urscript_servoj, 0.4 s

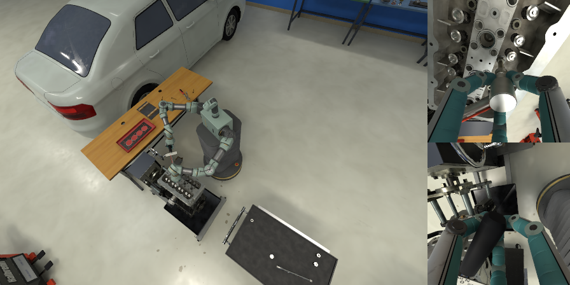R joints 107 41 -110 116 109 -86 -55, 504 -181 932, 24 2 -97, -89 41 -22, 12, tips 0 -21 150, 9 5 147, -9 5 147. L joints 87 26 -71 71 116 -124 -28, 650 191 977, 18 3 -98, 38 92 10, 15, tips 0 21 146, 11 -6 145, -13 -5 145. Torso joints 321. Base. Camera 593 855 2515, -25 -43 -87, -78 62 -9
servoj([1.8745, 0.7124, -1.9133, 2.0288, 1.9015, -1.4971, -0.9577]) # right
rq_move(233) # right
set_thumb([0.000, -0.021, 0.150]) # right
set_index([0.009, 0.005, 0.147]) # right
set_middle([-0.009, 0.005, 0.147]) # right
servoj([1.5268, 0.4452, -1.2313, 1.2386, 2.0174, -2.1607, -0.4856]) # left
rq_move(228) # left
set_thumb([0.000, 0.021, 0.146]) # left
set_index([0.011, -0.006, 0.145]) # left
set_middle([-0.013, -0.005, 0.145]) # left
set_torso([0.321])
set_base([0.000, 0.000, 0.0000])

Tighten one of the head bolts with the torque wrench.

servoj([1.9340, 0.5958, -1.9823, 2.3198, 1.8321, -1.4828, -0.3525]) # right
rq_move(242) # right
set_thumb([0.000, 0.015, 0.131]) # right
set_index([0.009, 0.005, 0.146]) # right
servoj([1.5095, 0.4476, -1.1950, 1.2448, 2.0126, -2.1839, -0.6931]) # left
rq_move(208) # left
set_thumb([0.000, -0.014, 0.122]) # left
set_index([-0.017, 0.020, 0.116]) # left
set_middle([0.014, 0.018, 0.120]) # left
set_base([0.000, 0.000, 0.0002])
